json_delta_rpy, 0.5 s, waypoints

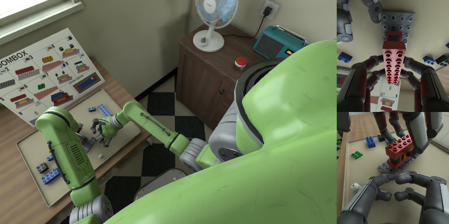R 464 132 835, 19 83 -53, 97 -23 -1, 0, tips 0 -1 147, 18 11 108, -18 11 108, -18 -11 108. L 522 206 866, 35 22 -91, -52 85 0, 25, tips 18 20 146, 18 -20 146, -18 -20 145, -18 21 146. Base. Camera 86 -34 1534, 39 -25 -89, -54 -84 0

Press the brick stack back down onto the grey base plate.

{"right": {"position": {"x": -0.9, "y": -1.8, "z": -0.8}, "thumb": {"thumb_x": 0.2, "thumb_y": 0.2, "thumb_z": 0.3}, "index": {"index_x": 0.0, "index_y": 0.3, "index_z": 0.4}, "middle": {"middle_x": 0.0, "middle_y": -0.1, "middle_z": 0.3}, "ring": {"ring_x": 0.0, "ring_y": 0.1, "ring_z": 0.3}}, "left": {"position": {"x": -2.6, "y": -4.6, "z": -2.0}, "rotation": {"roll": 0.8, "pitch": 0.6, "yaw": 0.4}, "grip": 0.08, "thumb": {"thumb_x": -0.1, "thumb_y": -26.0, "thumb_z": -12.0}, "index": {"index_x": 0.0, "index_y": 37.0, "index_z": -21.0}, "middle": {"middle_x": 0.0, "middle_y": 36.6, "middle_z": -20.6}, "ring": {"ring_x": 0.0, "ring_y": -35.1, "ring_z": -17.5}}, "base": {"forward": 0.0, "left": 0.1, "turn_left": 0.0}}
